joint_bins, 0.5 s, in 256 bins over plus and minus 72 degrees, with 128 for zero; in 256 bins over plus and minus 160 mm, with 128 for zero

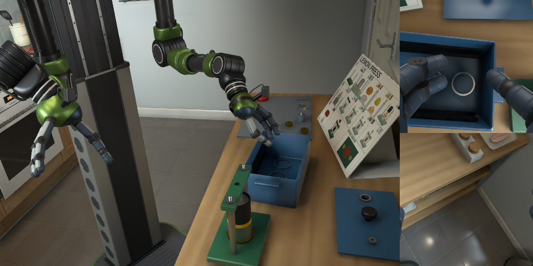R joints 33 -11 135 41 -105 53, 455 -356 333, 67 -24 -71, 1 -95 32, 126, tips 0 -75 146, 12 74 147, -12 74 147. L joints -10 -9 108 22 -49 103, 553 154 194, 57 24 -79, 40 -91 2, 39, tips 0 29 145, 12 -27 146, -12 -27 146. Torso joints 828. Base. Camera 1102 -579 707, -67 58 -47, 69 72 -9

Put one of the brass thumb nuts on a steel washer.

128 128 128 128 128 128 255 128 128 128 128 128 128 128 128 128 167 118 128 161 115 81 80 128 128 128 128 127 128 128 127 128 128 128 128 128
